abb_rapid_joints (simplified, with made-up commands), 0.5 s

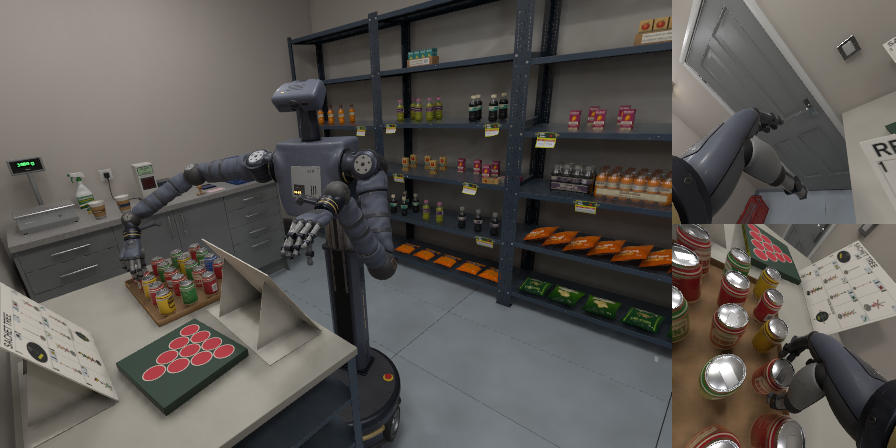R joints 57 84 -87 57 146 -58 -93, 419 -629 86, 0 0 -100, 76 66 0, 60, tips 15 9 124, 24 84 125, 6 84 125, -10 40 66, -21 39 60. L joints 22 15 -4 137 7 -86 13, 538 224 327, 57 0 -82, -82 0 -57, 96, tips 15 12 123, 21 -106 124, 4 -106 125, -13 -107 122, -28 -104 102. Torso joints 803. Base. Camera 1188 694 694, -82 -45 -34, -45 89 -9
T_ROB_R: MoveAbsJ [57.2,83.9,-86.8,57.1,146.5,-58.1,-92.6], v10, fine, tool0;
T_ROB_R: g_MoveTo 60.1;
T_ROB_R: Set_thumb [15.0,9.2,124.2];
T_ROB_R: Set_index [23.5,84.3,125.3];
T_ROB_R: Set_middle [5.9,84.3,125.2];
T_ROB_R: Set_ring [-10.1,40.3,66.3];
T_ROB_R: Set_little [-21.4,38.9,59.9];
T_ROB_L: MoveAbsJ [22.1,14.7,-3.6,137.2,6.7,-86.1,13.2], v10, fine, tool0;
T_ROB_L: g_MoveTo 96.0;
T_ROB_L: Set_thumb [15.0,12.0,123.1];
T_ROB_L: Set_index [21.1,-105.7,124.2];
T_ROB_L: Set_middle [4.0,-106.2,125.3];
T_ROB_L: Set_ring [-12.6,-106.9,121.5];
T_ROB_L: Set_little [-28.1,-104.4,102.2];
Set_torso [802.8];
Set_base [0.0,0.0,0.0];

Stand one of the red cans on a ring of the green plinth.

T_ROB_R: MoveAbsJ [56.0,82.6,-87.0,55.3,147.9,-57.8,-94.1], v20, fine, tool0;
T_ROB_R: g_MoveTo 32.0;
T_ROB_R: Set_thumb [16.1,28.1,122.6];
T_ROB_R: Set_index [23.2,72.0,125.0];
T_ROB_R: Set_middle [5.9,73.5,124.3];
T_ROB_R: Set_ring [-10.1,40.3,64.3];
T_ROB_R: Set_little [-20.9,38.9,57.9];
T_ROB_L: MoveAbsJ [22.2,14.6,-3.7,137.1,6.5,-86.1,13.3], v10, fine, tool0;
